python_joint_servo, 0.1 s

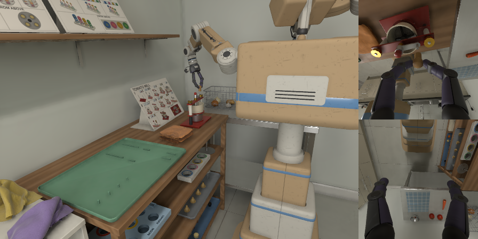R joints 141 -10 -100 90 -68 49 106, 283 14 330, 0 0 -100, 0 100 0, 126, tips 0 -74 146, 0 74 147. L joints -41 138 -16 64 -23 75 -71, 357 571 237, -7 -31 -95, 98 -19 -1, 17, tips 0 16 145, 0 -17 146. Torso joints 543. Base. Camera -996 -9 518, 83 46 -33, 47 -88 -5
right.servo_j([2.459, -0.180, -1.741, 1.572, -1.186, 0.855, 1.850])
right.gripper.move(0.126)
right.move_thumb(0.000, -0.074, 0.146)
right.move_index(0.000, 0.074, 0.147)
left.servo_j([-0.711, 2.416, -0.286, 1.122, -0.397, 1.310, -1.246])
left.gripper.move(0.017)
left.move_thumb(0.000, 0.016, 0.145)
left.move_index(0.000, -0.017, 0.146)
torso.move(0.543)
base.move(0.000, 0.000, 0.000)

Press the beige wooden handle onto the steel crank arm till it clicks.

left.servo_j([-0.767, 2.420, -0.282, 1.061, -0.383, 1.352, -1.242])
left.gripper.move(0.002)
left.move_thumb(0.000, -0.004, 0.136)
left.move_index(0.000, 0.013, 0.131)
